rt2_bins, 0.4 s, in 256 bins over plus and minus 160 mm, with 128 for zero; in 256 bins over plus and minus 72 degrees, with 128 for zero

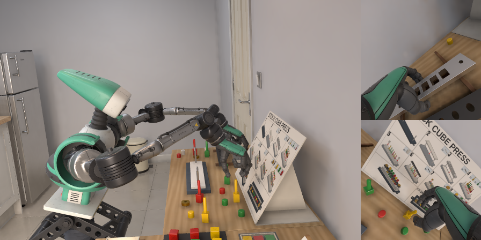R 610 -218 104, 0 0 -100, 100 9 0, 32, tips 15 23 124, 24 70 125, 6 70 125, -10 40 66, -21 39 59. L 677 256 31, 0 0 -100, -100 4 0, 54, tips 15 -12 124, 23 -81 125, 6 -82 125, -10 -40 66, -21 -39 60. Base. Camera 468 -1352 544, -3 98 -21, 100 1 -7

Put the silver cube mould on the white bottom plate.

0 128 128 128 128 128 128 169 128 128 128 128 128 128 128 128 128 128 128 128 128 128 128 128 128 126 128 127 129 128 128 123 128 128 132 129 128 133 128 128 128 128 128 128 128 128 128 128
